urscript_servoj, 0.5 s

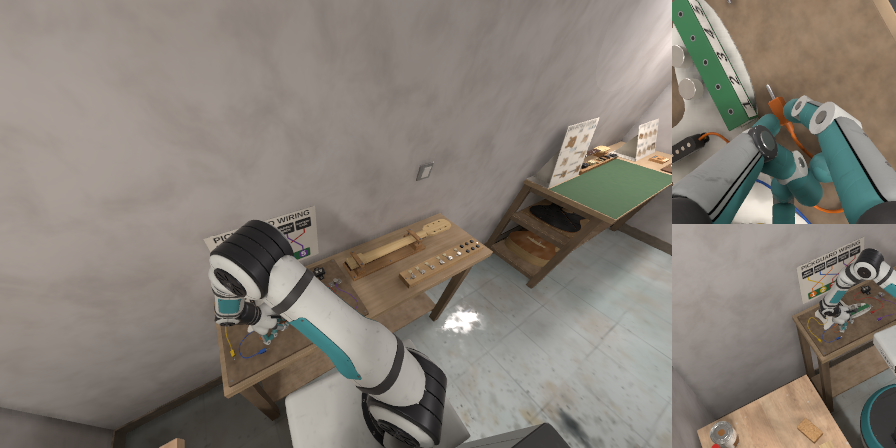R joints -41 48 107 -35 49 -28, 452 192 899, 7 -52 -85, -11 84 -53, 38, tips 0 28 100, 11 -2 149, 16 21 108, -16 22 108, -11 -2 149. Torso joints 788. Base. Camera 20 157 1741, 69 -28 -67, -38 -93 0
servoj([-0.7093, 0.8312, 1.8759, -0.6187, 0.8625, -0.4806])
rq_move(194)
set_thumb([0.000, 0.028, 0.100])
set_index([0.011, -0.002, 0.149])
set_middle([0.016, 0.021, 0.108])
set_ring([-0.016, 0.022, 0.108])
set_little([-0.011, -0.002, 0.149])
set_torso([0.788])
set_base([0.000, 0.000, 0.0000])

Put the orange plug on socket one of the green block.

servoj([-0.7059, 0.8049, 1.8857, -0.6064, 0.8725, -0.4995])
set_index([-0.003, 0.000, 0.141])
set_middle([0.016, 0.022, 0.108])
set_little([0.002, -0.001, 0.143])
set_base([0.000, 0.000, -0.0007])
